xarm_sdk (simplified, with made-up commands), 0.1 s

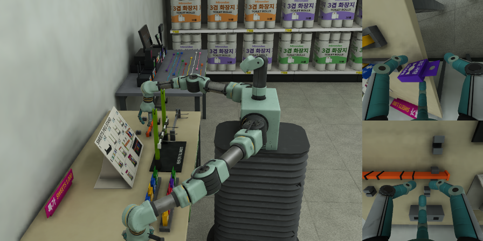R 682 -345 75, 11 0 -99, 45 89 5, 32, tips 0 -24 147, 20 12 147, -21 12 146. L 475 607 30, 14 -40 -91, -30 86 -42, 82, tips 0 58 147, 38 -22 150, -40 -23 150. Base. Camera 118 1583 1052, 16 -89 -44, -99 -16 -3
right.set_servo_cartesian([682.1, -345.1, 75.0, 177.3, 5.4, 153.2])
right.set_gripper_position(189)
right.move_thumb(0.0, -24.1, 146.9)
right.move_index(20.5, 11.7, 146.6)
right.move_middle(-20.7, 11.5, 146.4)
left.set_servo_cartesian([475.2, 607.2, 30.4, -155.2, -0.1, -160.7])
left.set_gripper_position(493)
left.move_thumb(0.0, 57.9, 146.6)
left.move_index(38.1, -22.0, 149.7)
left.move_middle(-39.6, -22.9, 149.8)
base.move(0.0, 0.0, 0.0)

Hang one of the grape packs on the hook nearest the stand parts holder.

right.set_servo_cartesian([682.2, -344.8, 75.1, 177.3, 5.5, 153.2])
right.set_gripper_position(192)
right.move_thumb(0.0, -24.4, 147.0)
right.move_index(20.7, 11.9, 146.7)
right.move_middle(-21.0, 11.6, 146.5)
left.set_servo_cartesian([475.2, 607.3, 30.4, -155.2, -0.1, -160.7])
left.set_gripper_position(439)
left.move_thumb(0.0, 57.5, 146.7)
left.move_index(31.5, -18.0, 150.2)
left.move_middle(-32.9, -18.9, 150.2)
base.move(0.0, 0.1, 0.0)
